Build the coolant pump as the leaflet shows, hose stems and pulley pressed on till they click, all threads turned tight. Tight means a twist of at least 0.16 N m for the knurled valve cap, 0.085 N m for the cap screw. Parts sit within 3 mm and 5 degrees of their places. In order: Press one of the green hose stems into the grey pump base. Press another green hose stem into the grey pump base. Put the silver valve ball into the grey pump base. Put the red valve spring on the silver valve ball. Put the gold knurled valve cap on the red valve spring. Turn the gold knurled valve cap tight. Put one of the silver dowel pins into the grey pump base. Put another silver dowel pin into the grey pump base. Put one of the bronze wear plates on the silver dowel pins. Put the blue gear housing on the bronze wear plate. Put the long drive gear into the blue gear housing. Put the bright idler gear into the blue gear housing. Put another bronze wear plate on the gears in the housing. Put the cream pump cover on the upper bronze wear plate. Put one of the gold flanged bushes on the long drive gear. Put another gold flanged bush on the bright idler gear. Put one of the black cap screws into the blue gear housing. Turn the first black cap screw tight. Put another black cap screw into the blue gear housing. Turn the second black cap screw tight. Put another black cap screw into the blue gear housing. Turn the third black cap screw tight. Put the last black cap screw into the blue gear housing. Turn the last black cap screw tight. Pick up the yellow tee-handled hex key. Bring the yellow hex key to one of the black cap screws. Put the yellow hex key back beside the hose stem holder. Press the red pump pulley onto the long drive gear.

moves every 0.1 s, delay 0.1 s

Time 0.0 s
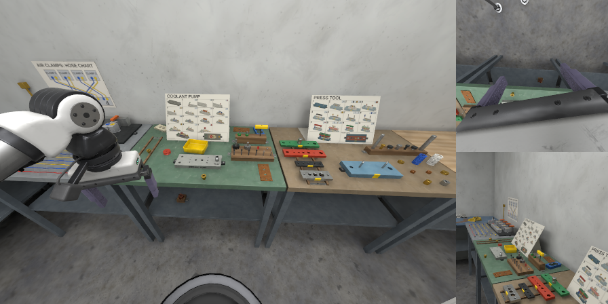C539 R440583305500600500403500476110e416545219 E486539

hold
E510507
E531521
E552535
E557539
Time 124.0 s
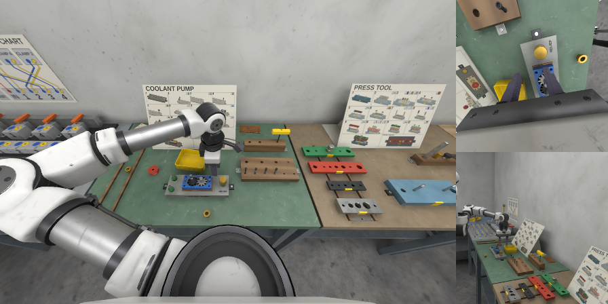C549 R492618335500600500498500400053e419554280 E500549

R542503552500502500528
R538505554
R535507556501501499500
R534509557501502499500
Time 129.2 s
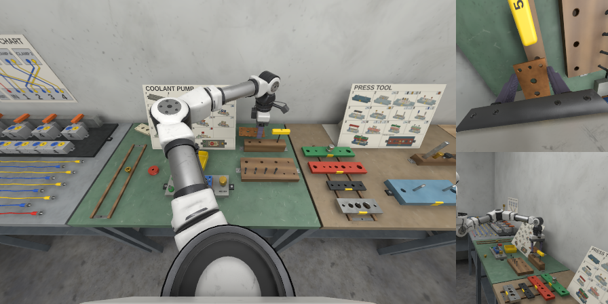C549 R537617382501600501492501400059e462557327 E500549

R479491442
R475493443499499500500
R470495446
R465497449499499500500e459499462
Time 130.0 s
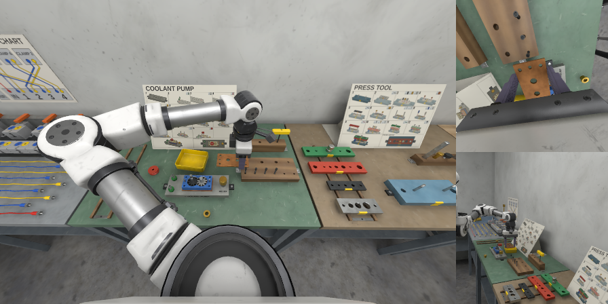C549 R511613336500600501496501400059e429552296 E500549

R444505480
R446505487500499500500
R455504492
R465503496500499501500
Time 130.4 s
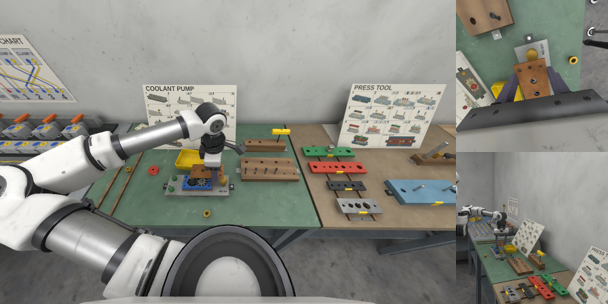C549 R485616327501600500498500400059e414558266 E500549

R480502500
R493501501
hold
hold
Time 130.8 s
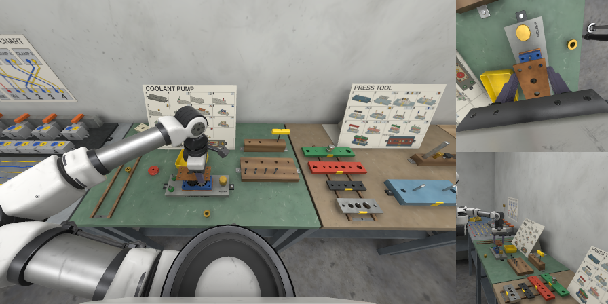C549 R478617326500600500498500400059e413559262 E500549

R501502500
R502505500
R502509500
R501512500
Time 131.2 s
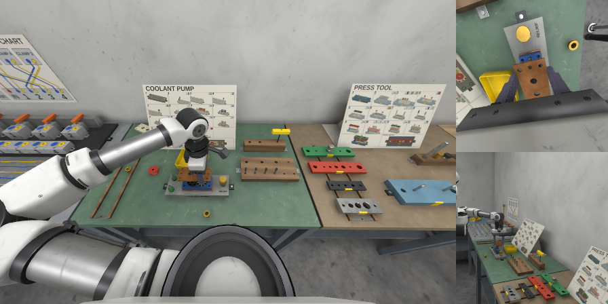C549 R478619326500600500498500400059e413559262 E500549

R500515500
R499516500
R500516500
R500516500
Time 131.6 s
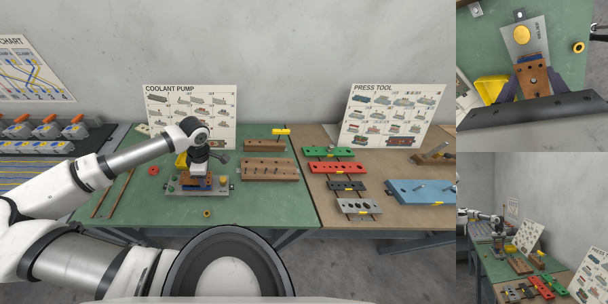C549 R478626326500600500498500400059e413563263 E500549

R500513500
R500507500
R500503500
hold
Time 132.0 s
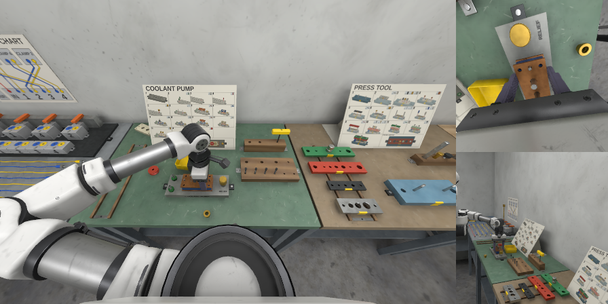C549 R478630327501600500498500400059e412565264 E500549

hold
R500501500500500500513
hold
hold
R500500500
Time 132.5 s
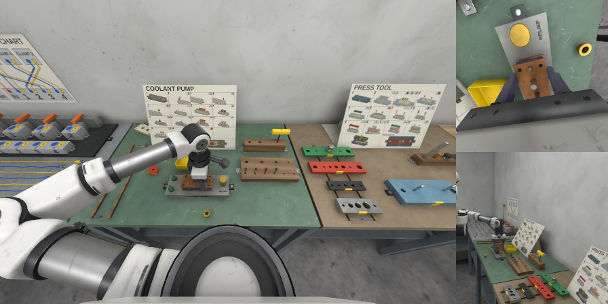C549 R478631327501600500498500400072e412565264 E500549

hold
hold
R500497500
R500491500
R498483505
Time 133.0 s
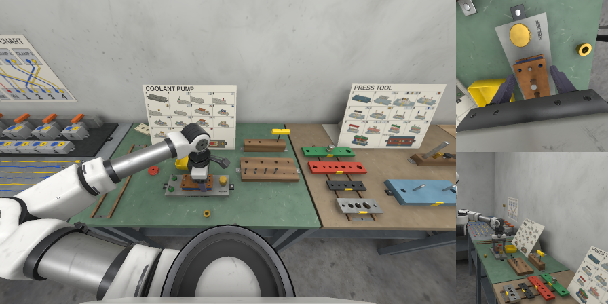C549 R479630326501600500498500400072e412565264 E500549

R495476514
R491474526
R487478536
R485484543
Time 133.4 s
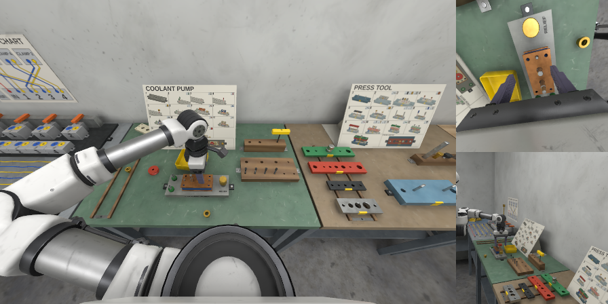C549 R476620335501600500498500400072e414560268 E500549

R484489547
R484494547
R484498545
R486502538
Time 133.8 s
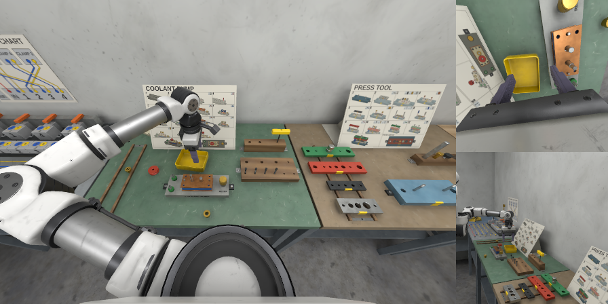C549 R469615354501600500498500400072e418559280 E500549

R490506528
R494506516
R498504507
hold
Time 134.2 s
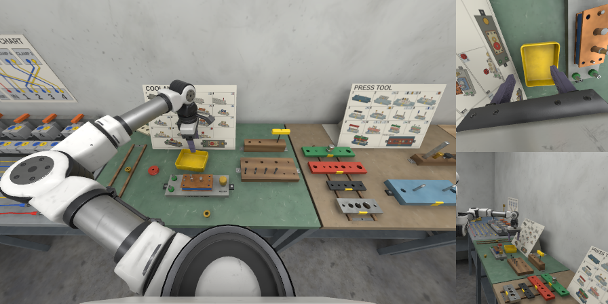C549 R465617365501600500498500400072e420561285 E500549

hold
hold
B500501500
B500504500
B500509500
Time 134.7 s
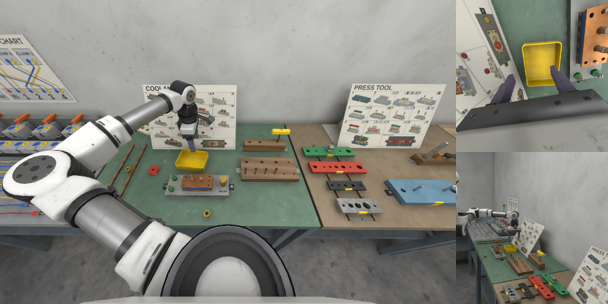C549 R465617365501600500498500400072e420561285 E500549

B500515500
B500520500
B500525499
B500528499
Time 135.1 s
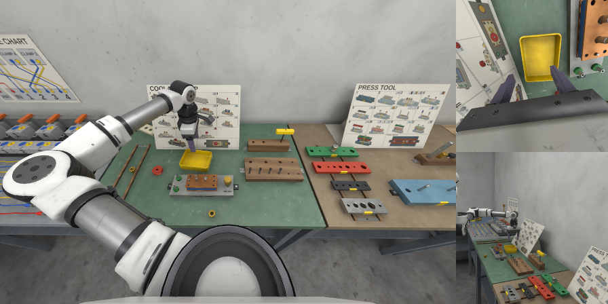C549 R465617365501600500498500400072e418561285 E500549

R499500500 B500532499
B501535500
B501538499
B501540499
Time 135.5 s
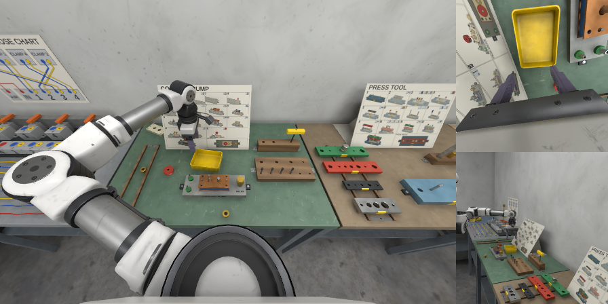C549 R465617365501600500498500400072e420561285 E500549

B500542499
B500542500
B501543499
B501543499
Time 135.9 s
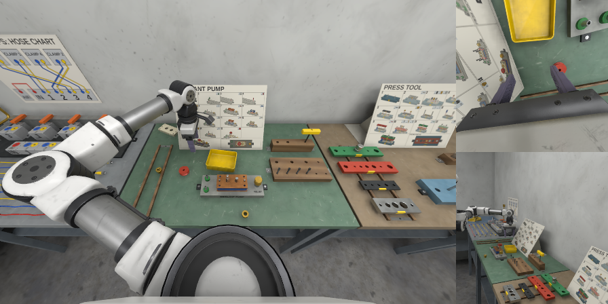C549 R465617365501600500498500400072e418561285 E500549

B501542499
B500540499
B500538499
B500536500
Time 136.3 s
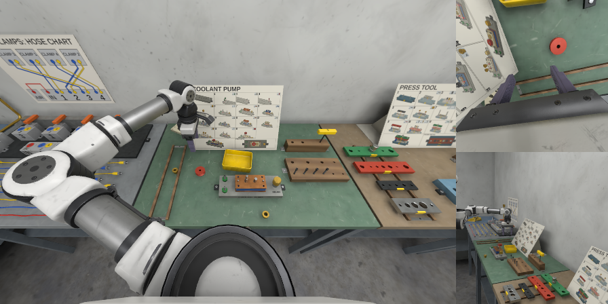C549 R465617365501600500498500400072e418561285 E500549

B501533500
B501529499
B501525499
B500521500
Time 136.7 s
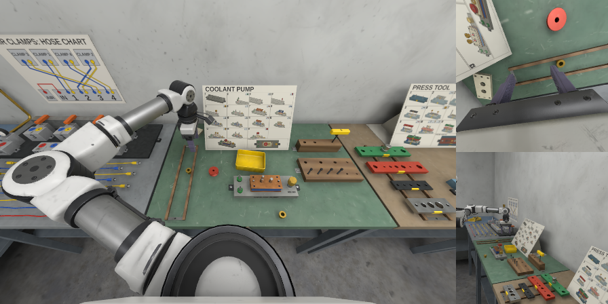C549 R465617365501600500498500400072e420561285 E500549

B500516500
B500511500
B500506500
hold
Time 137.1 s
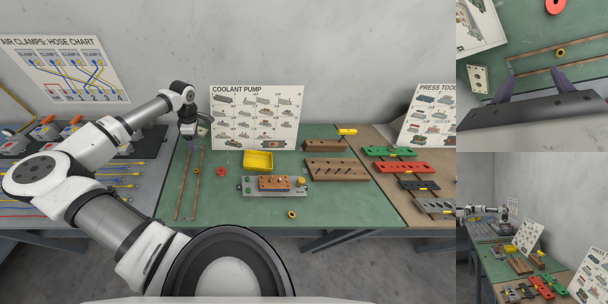C549 R465617365501600500498500400072e420561285 E500549

hold
R498498512500504500519
R495497526500509500500
R492504542500512500500
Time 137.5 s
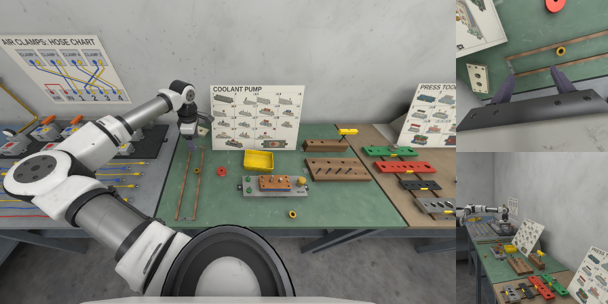C549 R464617369501600500494500400072e422561289 E500549

R490512554500513500500
R490518560501513500500
R490522560501513501500
R490524556501513501500
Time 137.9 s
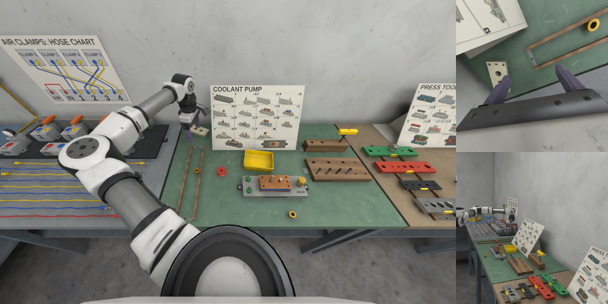C549 R460622391501600500475500403091e434566307 E500549

R490524551501513501500
R492523539501512501500
R495519526501509501500
R498511513501505500500
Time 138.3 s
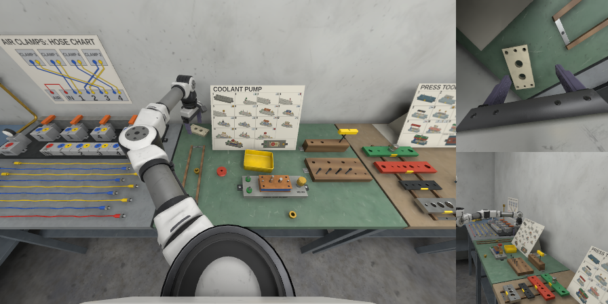C549 R457632410501600500458500409091e448573321 E500549

R499503505
hold
hold
R508506497497500493500
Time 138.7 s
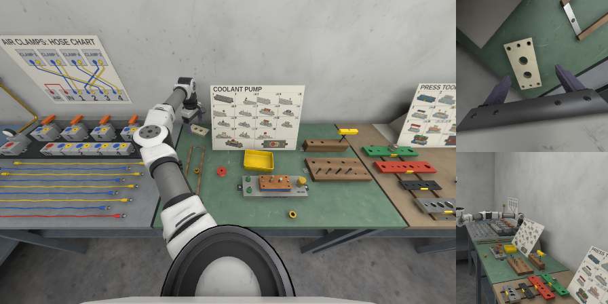C549 R457634413501600500456501410091e450573322 E500549

R514512494494500487500
R511515496495500490500
R504513499
R501510500
